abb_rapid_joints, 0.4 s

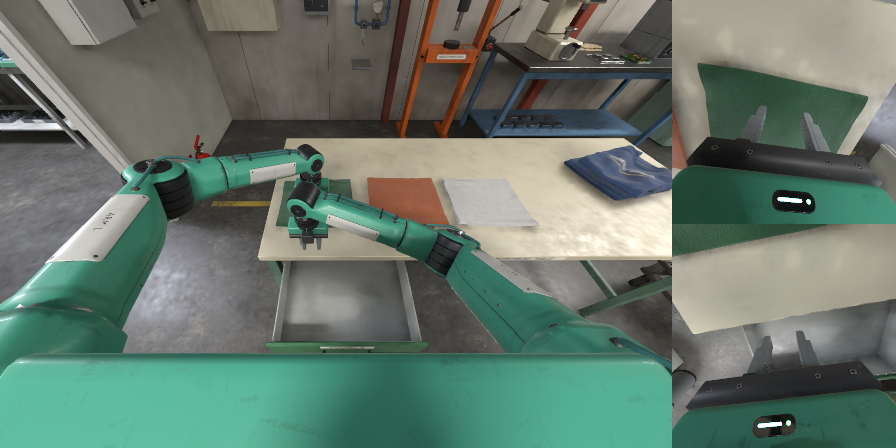R joints 54 5 -72 88 53 -100 73, 523 79 882, -1 0 -100, 0 -100 0, 36. L joints 79 16 -99 65 86 -74 -130, 697 80 876, -1 -1 -100, 0 100 -1, 52. Torso joints 709. Base. Head 0 52. Camera 132 1 1493, 62 0 -79, 0 -100 0
T_ROB_R: MoveAbsJ [54.0,5.2,-71.7,87.6,53.1,-100.3,73.1], vmax, fine, tool0;
T_ROB_R: g_MoveTo 35.7;
T_ROB_L: MoveAbsJ [78.8,16.2,-99.4,65.0,85.7,-74.0,-129.6], vmax, fine, tool0;
T_ROB_L: g_MoveTo 51.7;
Set_torso [708.9];
Set_base [0.0,0.0,0.0];
Set_head [0.0,51.6];

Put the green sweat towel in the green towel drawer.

T_ROB_R: MoveAbsJ [54.0,5.2,-71.7,87.8,53.0,-100.4,73.2], vmax, fine, tool0;
T_ROB_L: MoveAbsJ [78.9,16.3,-99.4,65.4,85.6,-74.0,-129.4], vmax, fine, tool0;
Set_base [90.5,0.0,0.0];
Set_head [0.1,51.6];
